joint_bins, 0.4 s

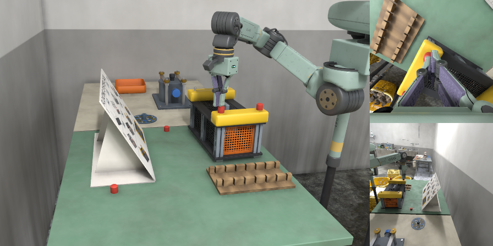R joints 71 109 -66 115 -62 102 13, 610 -55 214, 1 1 -100, 61 -79 0, 0. Torso joints 597. Base. Camera 898 1010 549, -15 -92 -35, -99 15 2

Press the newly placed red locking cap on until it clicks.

127 132 133 124 134 132 128 85 129 128 128 128
